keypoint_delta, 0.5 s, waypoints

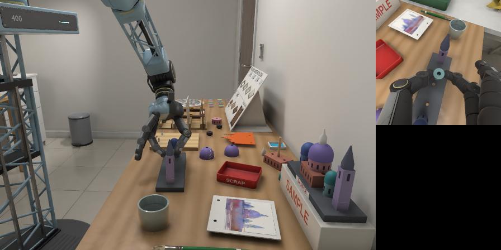R -57 319 775, 12 75 -65, -97 -4 -23, 20, tips 0 -22 176, 30 94 177, 0 21 178, -30 95 176. Base. Camera 410, 0 30 96, 100 1 0

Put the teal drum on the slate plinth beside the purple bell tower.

R505504484486500497515502504t500504498i500500500m500492498r500500500 B500500500
